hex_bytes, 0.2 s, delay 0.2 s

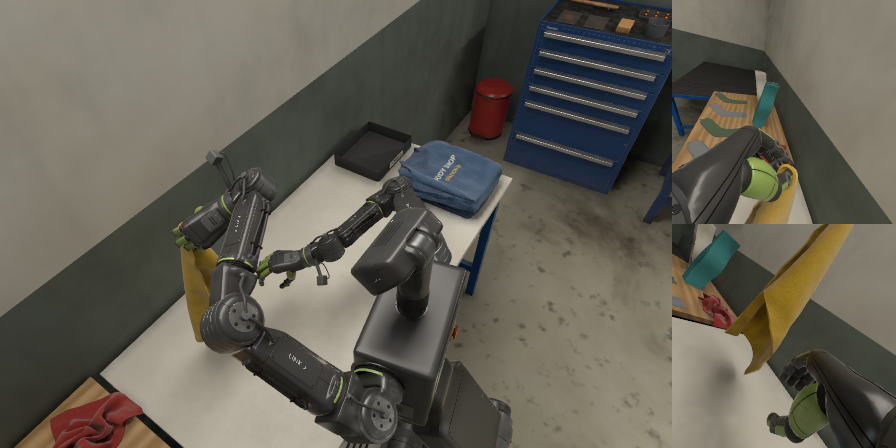R -252 1111 816, -47 88 -2, -88 -47 -5, 46, tips 15 16 124, 21 77 125, 4 77 125, -13 78 122, -28 80 109. L -388 746 706, -65 64 41, 53 0 85, 0, tips 16 -43 122, 21 -57 125, 4 -55 124, -13 -53 121, -28 -55 109. Base. Camera 1294, -4 73 69, 100 6 0

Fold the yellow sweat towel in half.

800800800800800800833800800800800800800800800800800800800800800800800800800800800800FEF800800800800800800800800800800800800800800800800800800
